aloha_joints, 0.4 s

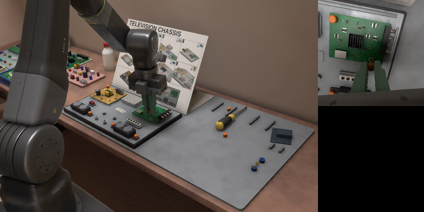R joints -20 41 95 0 44 6, 512 98 771, 0 0 -100, 25 -97 0, 11. Torso joints 351. Base. Camera -167 -620 1355, 61 61 -50, 68 -73 -7
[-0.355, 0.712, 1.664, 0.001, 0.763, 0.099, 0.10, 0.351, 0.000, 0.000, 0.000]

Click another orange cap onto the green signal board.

[-0.355, 0.744, 1.671, 0.001, 0.724, 0.098, 0.00, 0.351, 0.000, 0.000, 0.000]
